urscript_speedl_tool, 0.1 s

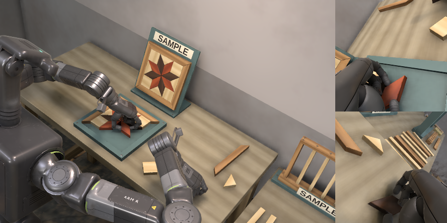R 177 1068 787, 1 100 3, 92 0 -38, 25, tips 16 19 106, 16 74 107, 6 43 74, -10 40 66, -21 39 59. L -53 1049 1037, 1 100 -7, -100 0 -9, 17, tips 17 -24 107, 17 -68 108, 7 -44 63, -10 -42 57, -22 -42 51. Base. Camera 1074, 7 67 74, 99 -10 0

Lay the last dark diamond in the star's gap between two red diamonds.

speedl(in_tool([0.000, 0.000, 0.000, 0.00, 0.00, 0.00]), a=5) # right
rq_move(190) # right
set_thumb([0.000, 0.000, 0.000]) # right
set_index([0.000, 0.000, 0.000]) # right
set_middle([0.000, 0.000, 0.000]) # right
set_ring([0.000, 0.000, 0.000]) # right
set_little([0.000, 0.000, 0.000]) # right
speedl(in_tool([-0.009, 0.000, 0.002, 0.00, 0.00, 0.00]), a=5) # left
rq_move(249) # left
set_thumb([0.000, 0.000, 0.000]) # left
set_index([0.000, 0.000, 0.000]) # left
set_middle([0.000, 0.000, 0.000]) # left
set_ring([0.000, 0.000, 0.000]) # left
set_little([0.000, 0.000, 0.000]) # left
set_base([0.000, 0.000, 0.00])
